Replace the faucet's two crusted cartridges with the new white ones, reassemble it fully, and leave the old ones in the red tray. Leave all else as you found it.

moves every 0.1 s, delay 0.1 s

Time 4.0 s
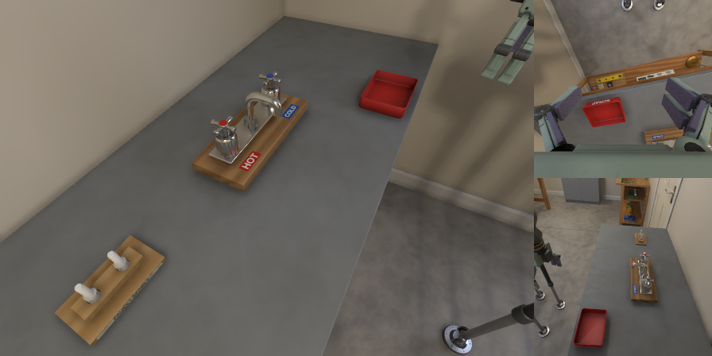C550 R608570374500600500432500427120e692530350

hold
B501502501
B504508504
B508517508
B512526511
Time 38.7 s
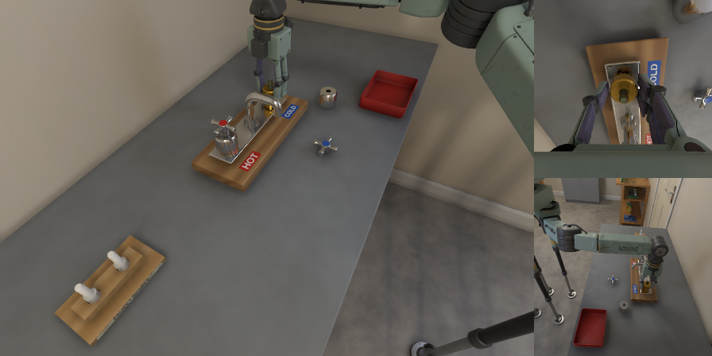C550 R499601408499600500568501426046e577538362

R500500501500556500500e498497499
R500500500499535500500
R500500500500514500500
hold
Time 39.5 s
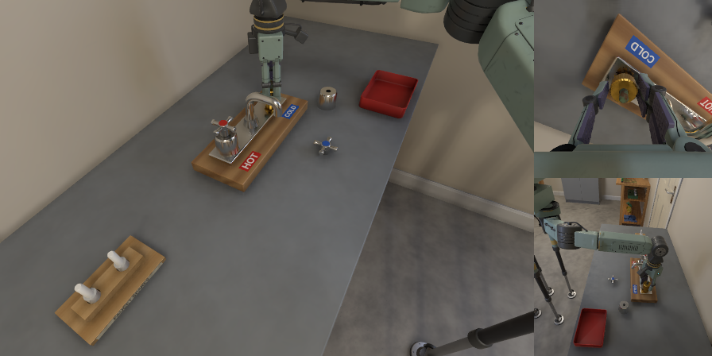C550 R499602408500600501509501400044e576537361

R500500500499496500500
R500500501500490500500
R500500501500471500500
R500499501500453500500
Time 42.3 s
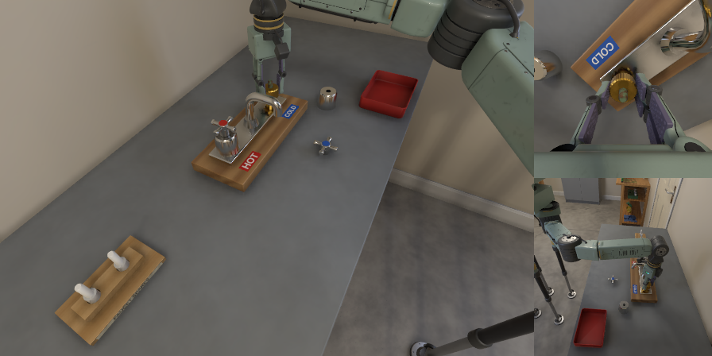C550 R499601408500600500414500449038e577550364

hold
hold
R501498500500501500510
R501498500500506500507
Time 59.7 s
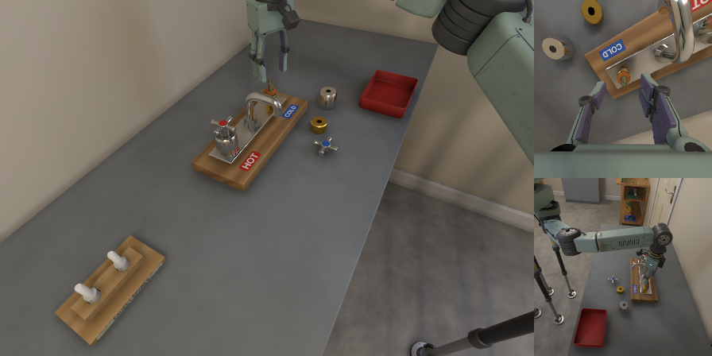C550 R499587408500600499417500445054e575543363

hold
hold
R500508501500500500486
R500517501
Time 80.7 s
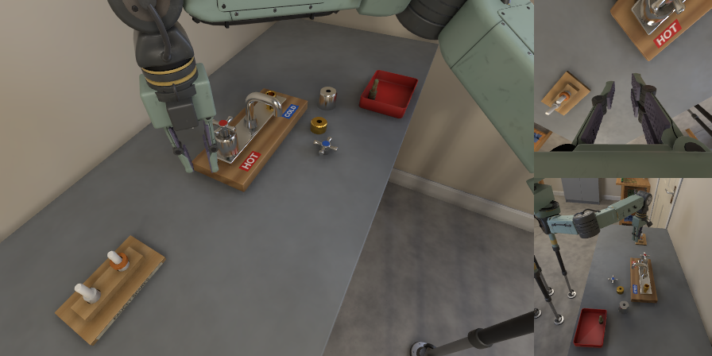C550 R465584326500600500595500531026e551532352

R459507462
R459508463
R458510463
R460513464
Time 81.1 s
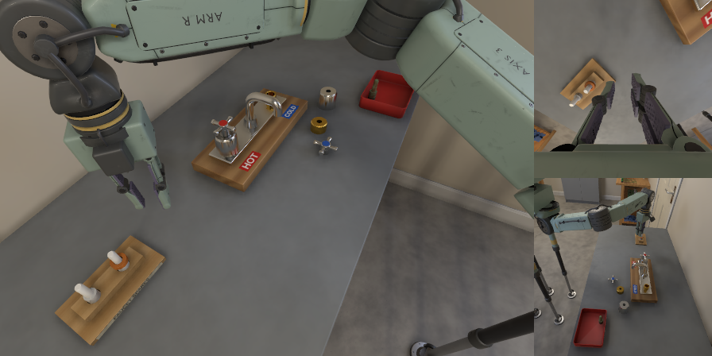C550 R448588310500600500595500531026e532535341

R464515468
R471516474
R481516483
R489512491
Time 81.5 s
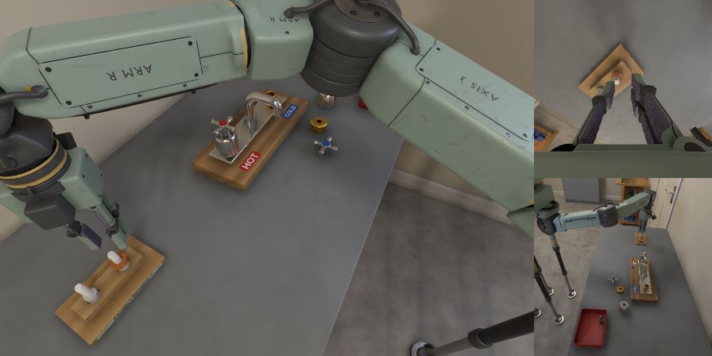C550 R436595299500600500595500531026e520539330

R496506497
R499502500
hold
hold
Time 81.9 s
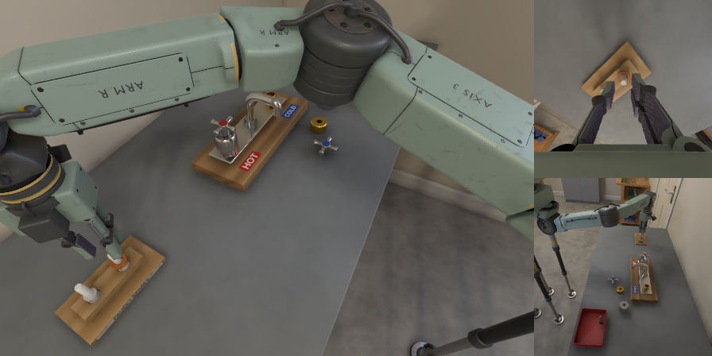C550 R434596298500600500595500531026e519540329

R500506500
R500513501
R500519501
R500520500
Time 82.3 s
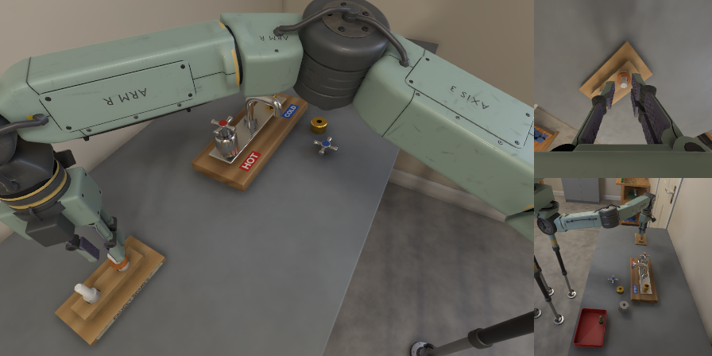C550 R434601298500600500595500531026e519542330

R500516500
R500509501
R500503500
R500501500
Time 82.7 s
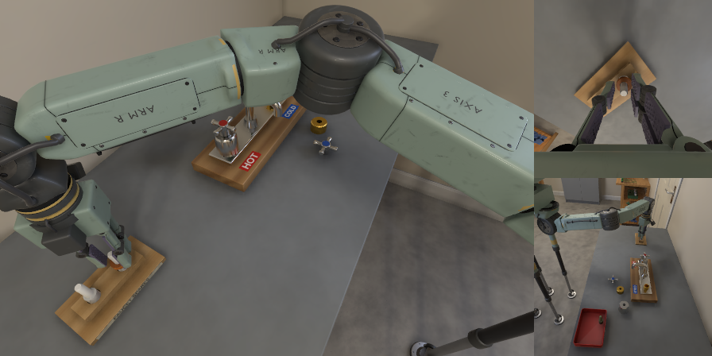C550 R434605298500600500595500531026e519544331

hold
hold
R500500500500499500473
hold
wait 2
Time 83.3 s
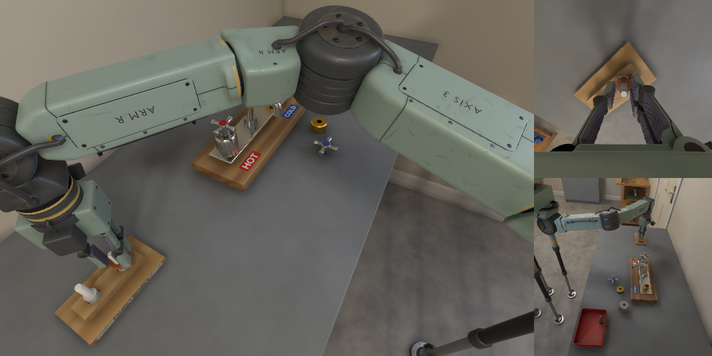C550 R434606298500600500595500532017e519544331

hold
hold
hold
hold
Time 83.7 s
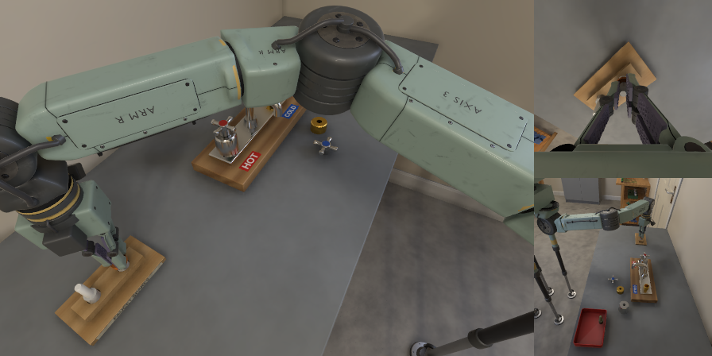C550 R434606298500600500595500532009e519544331

hold
hold
R500498500
R500494500
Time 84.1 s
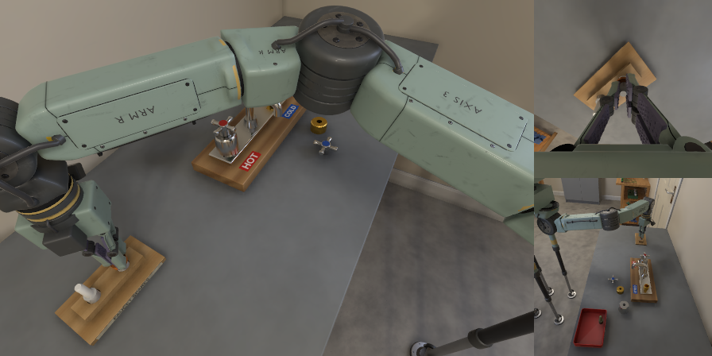C550 R434605298500600500595500532009e519544331

R500488500
R500483500
R503478506
R510474516
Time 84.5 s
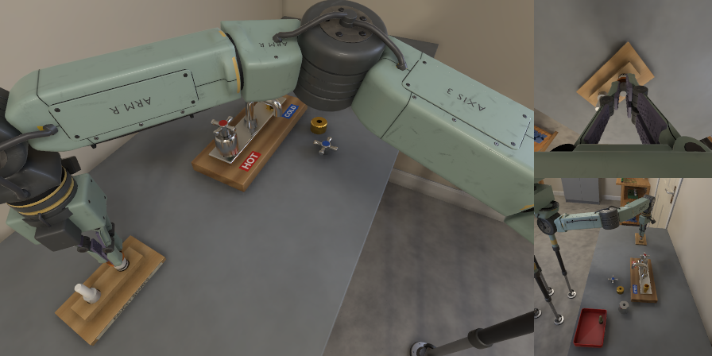C550 R434600298500600500595500532009e520541330

R517472528
R522474537
R525475543
R527478545
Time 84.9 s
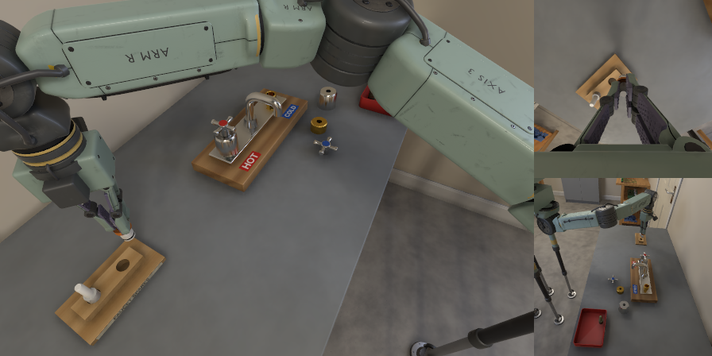C550 R442589311499600500595501532009e530535339

R527479545
R527481546e529495519
R527483546
R527484547
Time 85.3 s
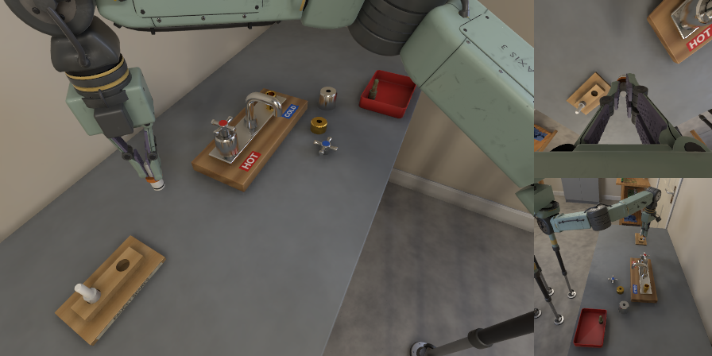C550 R453580330499600500595501532009e543532347

R527485547
R527487546
R527488547
R528488548
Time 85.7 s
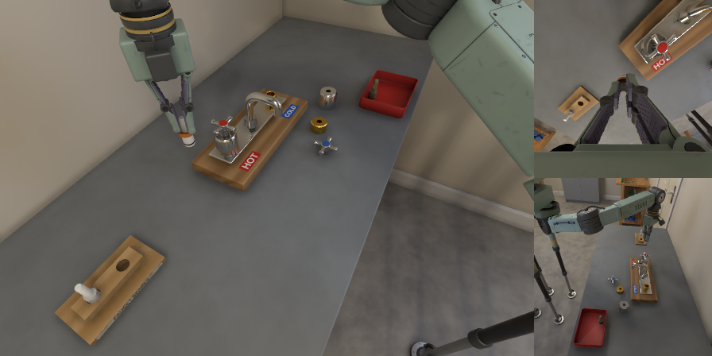C550 R464574350499600500595501532009e555530353

R528490547
R528492547
R528494548
R528497548
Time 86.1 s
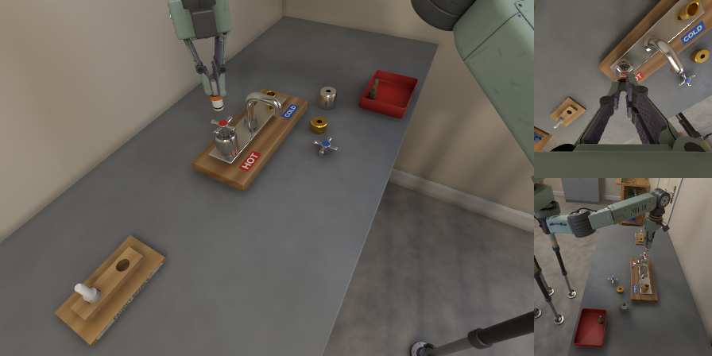C550 R476570371500600500595501532009e564530356

R528500548
R528503548
R527508547
R527515545
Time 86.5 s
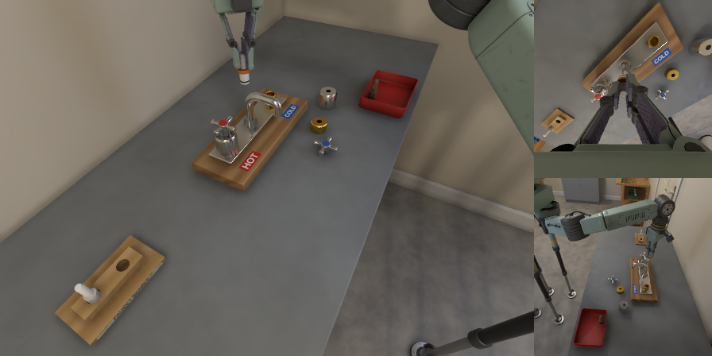C550 R488570391500600499595501532009e570532358

R524524541
R518532531
R512534521
R506529510
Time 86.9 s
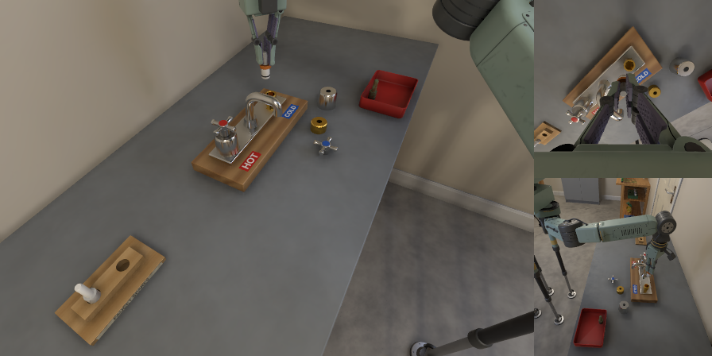C550 R497581406500600499595500532009e574538361

R502519504
R500509500
hold
R500499500
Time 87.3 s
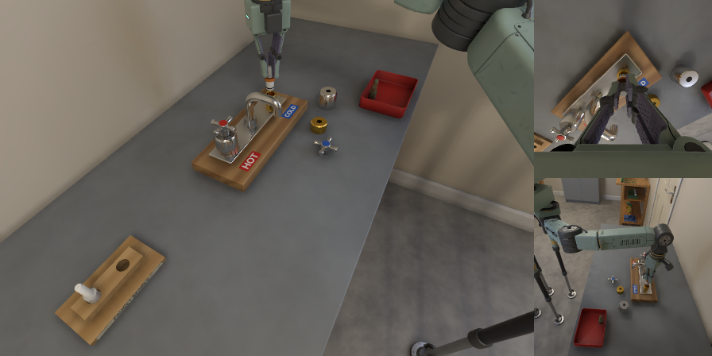C550 R498588408500600500595500532009e575541362

hold
R500502500
R500506500
R500510500
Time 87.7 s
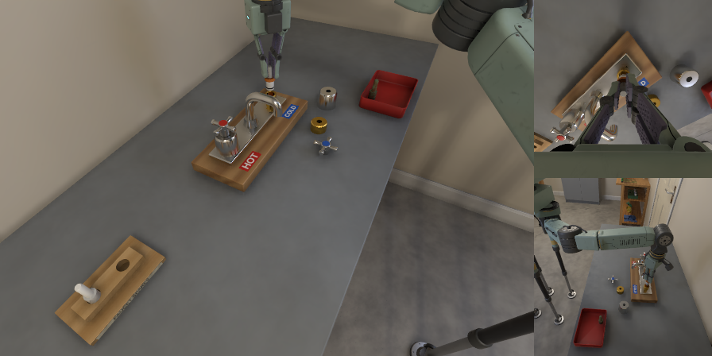C550 R498589408500600500595500532009e575541362

R500510500
R500510500
R500511500
R500513500
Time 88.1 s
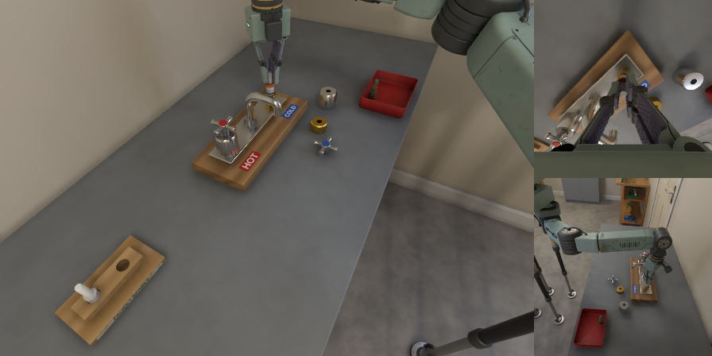C550 R498593408500600500595500532009e576543363

R500518500
R500520501
R500522501
R500520500
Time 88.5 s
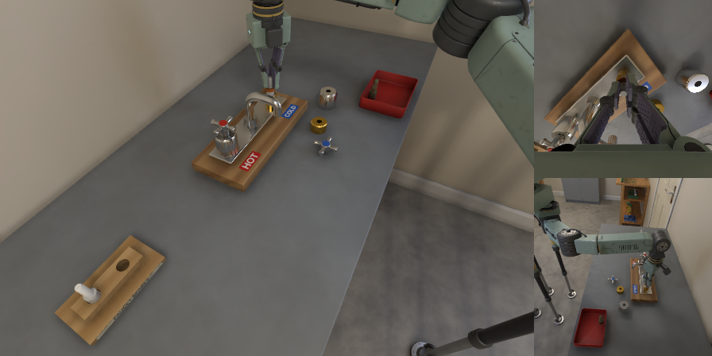C550 R498596408499600500595500532009e576545363

hold
hold
R499507501
R499501501
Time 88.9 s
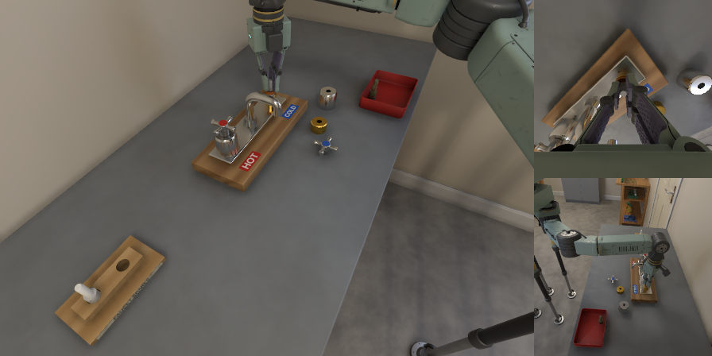C550 R498597408499600501595501532008e577545363

R499499500
hold
hold
R500499500500500500540
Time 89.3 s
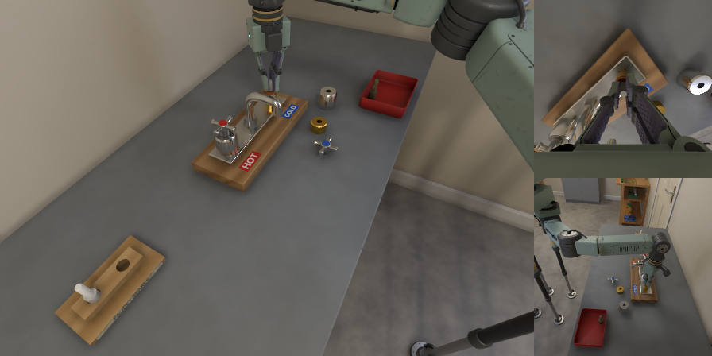C550 R498597408500600500595500532008e576545363

R500499500500500500540
R500500500500500500540
R500500500500500500539
hold
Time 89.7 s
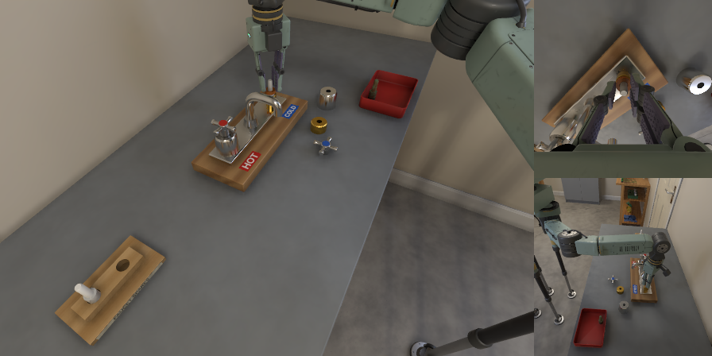C550 R498597408500600500595500532031e576545363

R500500500
hold
hold
R500498500
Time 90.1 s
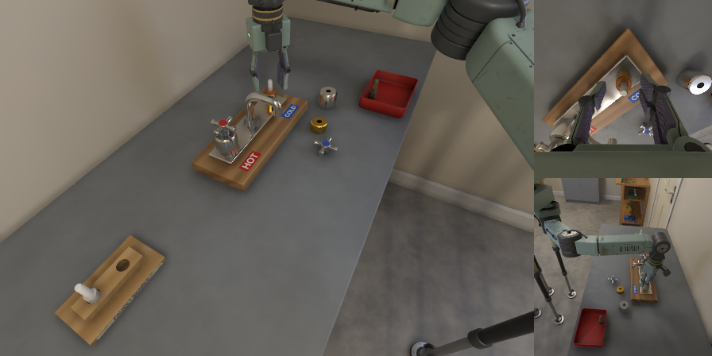C550 R498597408500600500595500532054e576545363

R500494500
R500487500
R500482500
R507482496500494500500
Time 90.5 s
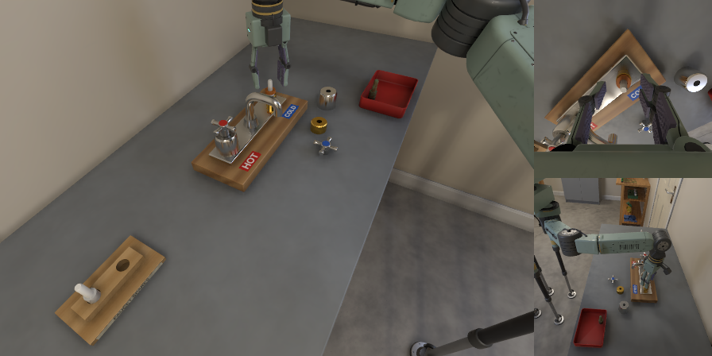C550 R498592408500600500595500532054e576543363

R519485490500484500500
R532494483500475500500
R540503479500470500500
R543512477499468500500
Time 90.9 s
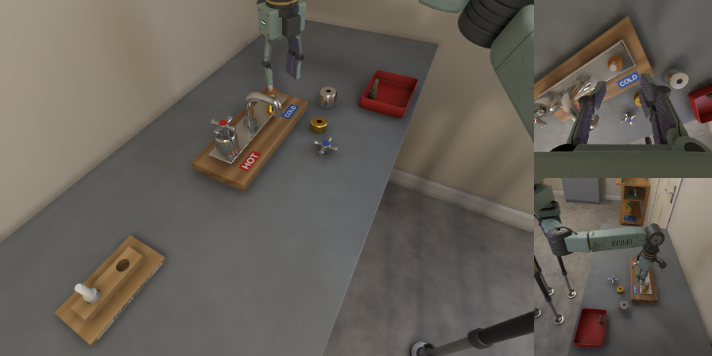C550 R510589402500600501580500560054e591540363

R543520476499467499500e551515498
R538526479499468500500
R531531483499470500500
R523531488499472500500
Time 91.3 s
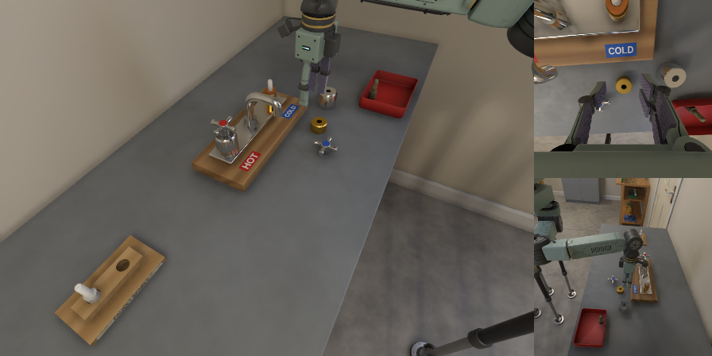C550 R526599393499600501545500589054e610547362

R512527493499475499500
R505518497500482499500
R501509499500491500500
R501502500
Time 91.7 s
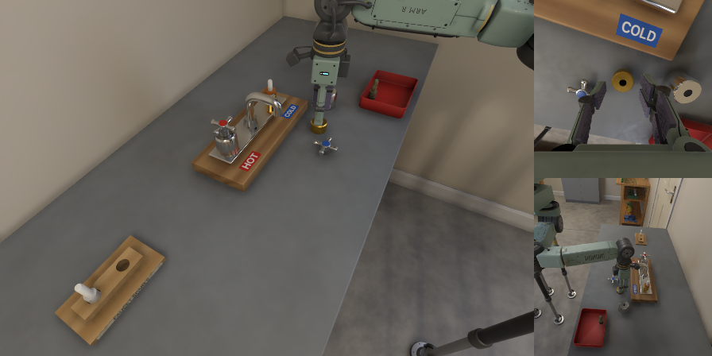C550 R529607391500600500520500598054e614552361

hold
hold
R500506500
R500512499
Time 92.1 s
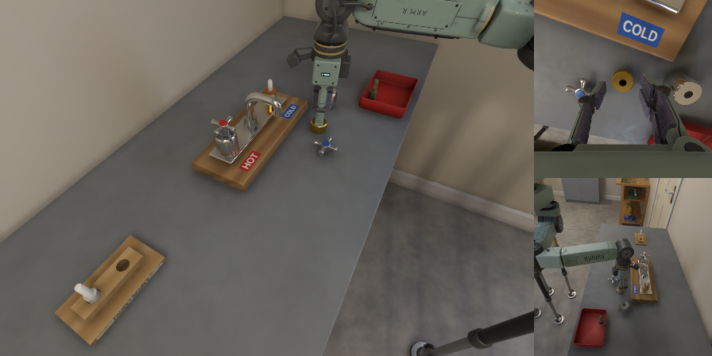C550 R529608391500600500520500598054e614553361

R500518499
R500519500
R500515500
R500509500
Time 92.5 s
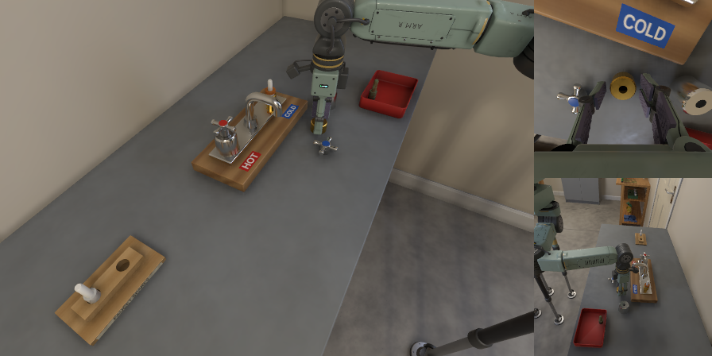C550 R529615391500600500520500598054e615556362

hold
R500501500
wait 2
R500500500500500499476
hold
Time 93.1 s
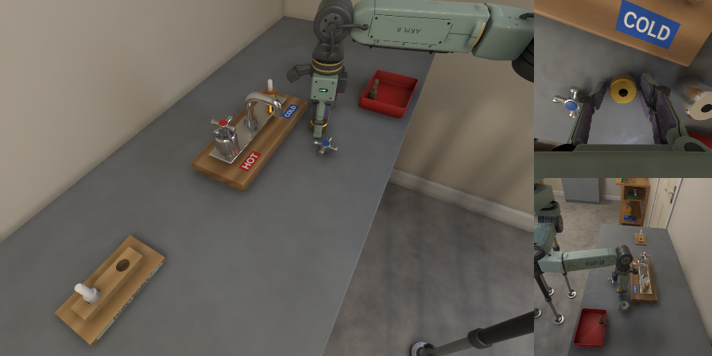C550 R529616391500600500520500598054e614556362

hold
hold
hold
hold
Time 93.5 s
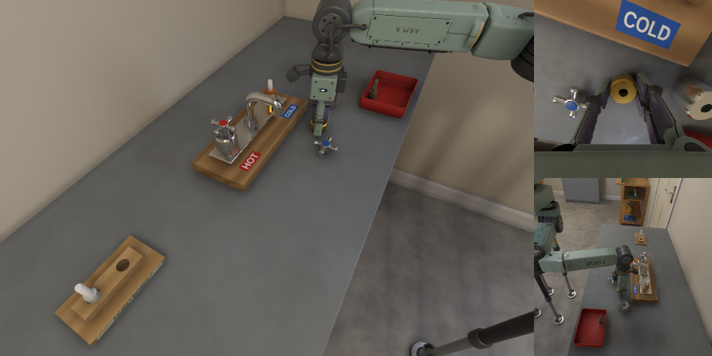C550 R529616391500600500520500598039e614556362

hold
hold
hold
hold
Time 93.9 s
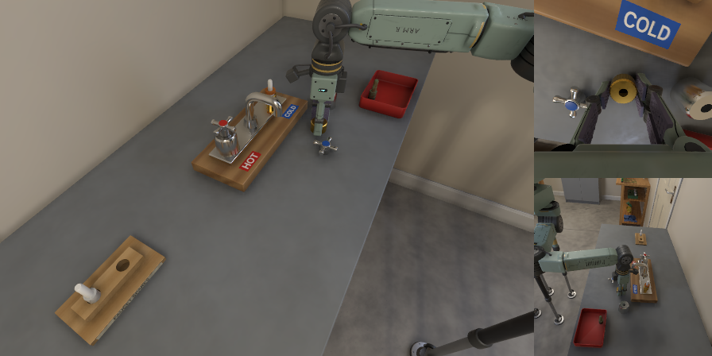C550 R529616391500600500520500598039e614556362

R500497500
R500491500
R499484501500492500500
R498479501500477500500
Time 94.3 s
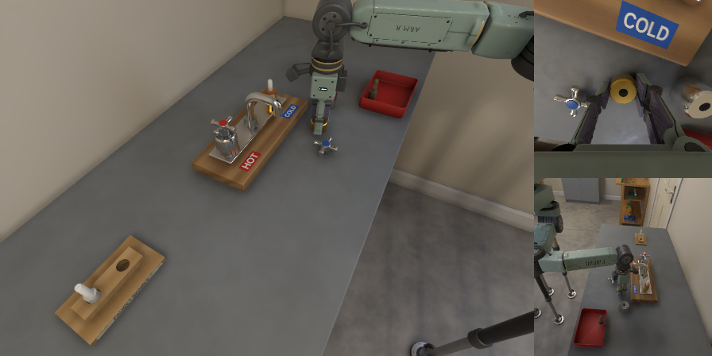C550 R529614391500600500519500598039e614555362

R494475503500464500500
R490473506500459500500
R485473508499457500500
R482475510499455500500
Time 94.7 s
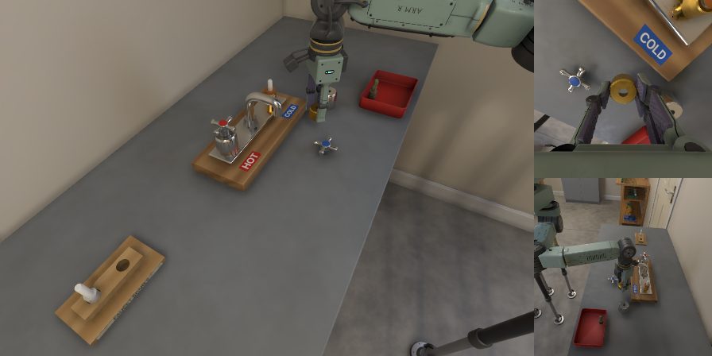C550 R526603393500600500469500595039e609551363

R480478511500455500500
R478480512501455500500
R477482513501457501500
R476484513500456501500
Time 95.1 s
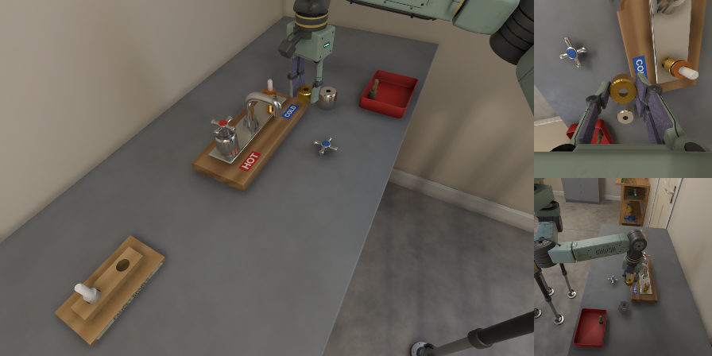C550 R517594398500600500418500557039e598548364

R475486514500456500500
R474487515501455500500
R475490514501457500500
R476492514501458500500
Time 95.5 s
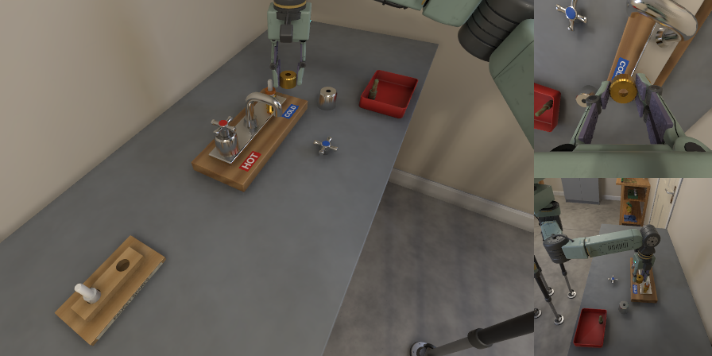C550 R507588404500600500400500497039e584546364

R480496511500462500500
R485499509500465501500
R491502505501475501500
R496501502501487500500
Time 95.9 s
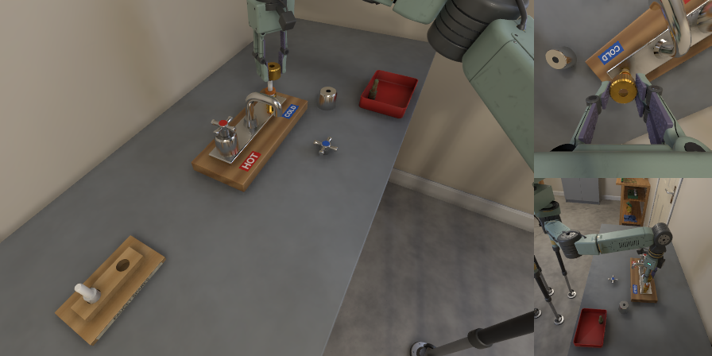C550 R499587408500600499415500447039e575546363

R499500500
R500500500500500500500
hold
R501503500
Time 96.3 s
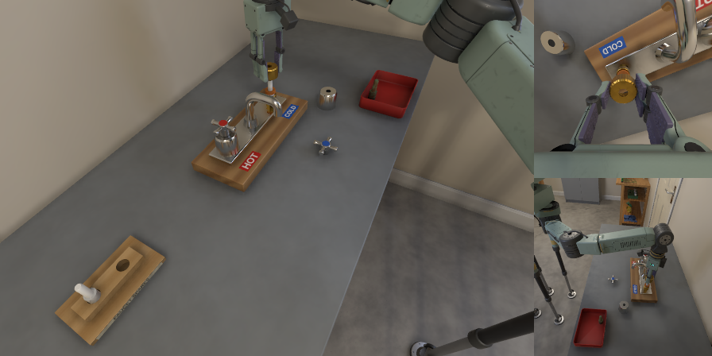C550 R499588408500600500419500442039e574546363

R501507499
R501512499
R501514499
R501515500
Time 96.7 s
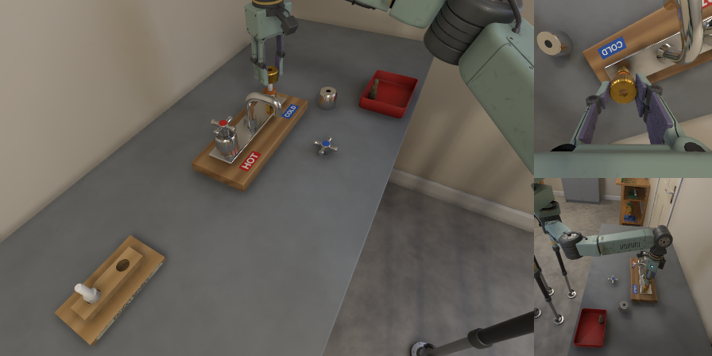C550 R499591408500600500419500442039e576548364

R500515500
R500515500
R500513500
R500511500
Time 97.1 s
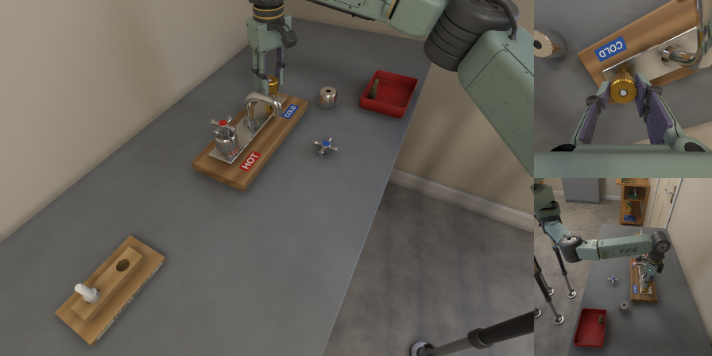C550 R499598408500600500419500442039e577552365

R500509500
R500506500
hold
hold
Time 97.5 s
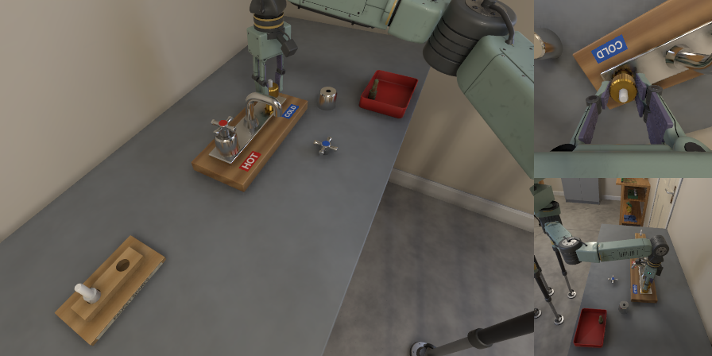C550 R499601408500600500419500442039e577553365

R500501500500524500500
R500502499500548500500
R500502499500559500500
R499502499500558500500
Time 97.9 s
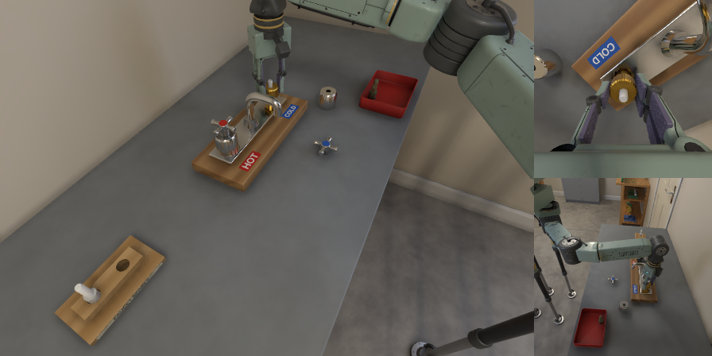C550 R499601408500600500402500482039e577552365

R499502500500559500500e500503500
R499502500500560500500
R499502500500559500500
R498502500500561500500
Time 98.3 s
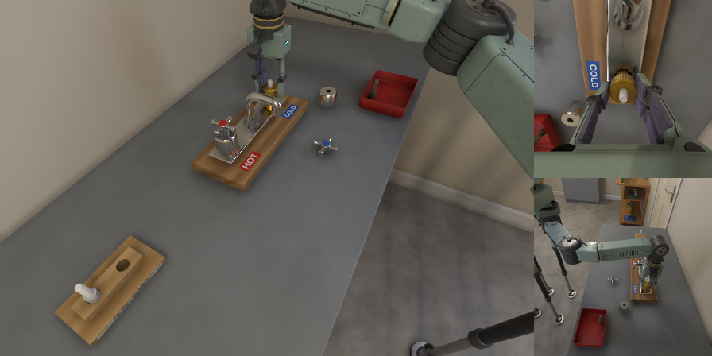C550 R499601408500600500421500561038e577553365

R498502500500560500500
R498502501500559500500
R498502501500559500500
R498502501500560500500
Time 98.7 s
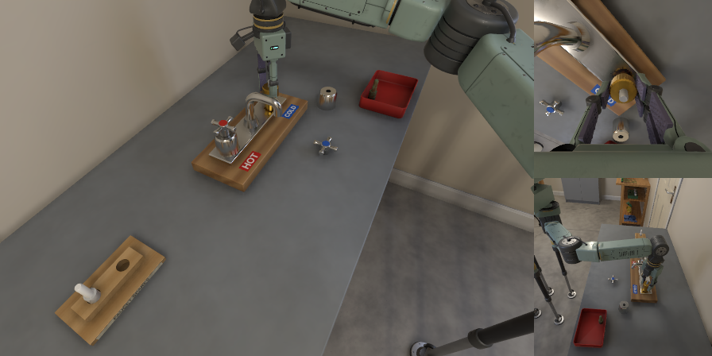C550 R499601408500600500494500600038e577552365

R498501501500560500500
R499501502500560500500
R499501502500559500500
R499501502500560500500
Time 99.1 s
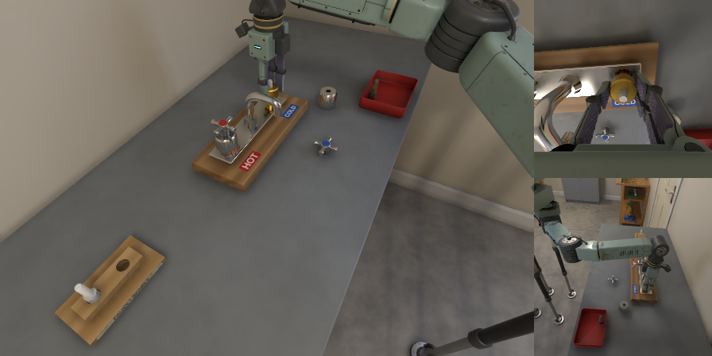C550 R499601408500600500572500569039e577551364

R499501502500559500500e499502500
R499501502500559500500
R500501502500561500500
R500501502500559500500
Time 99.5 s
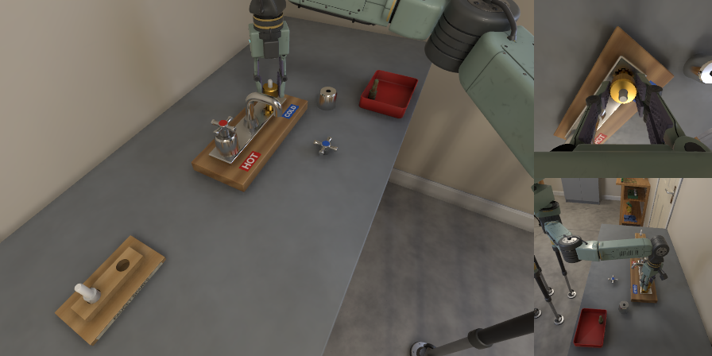C550 R499601408500600500600500491039e577551364

R500501502500559500500
R500501501500560499500
R501501501500560499500
R501501501500556499500
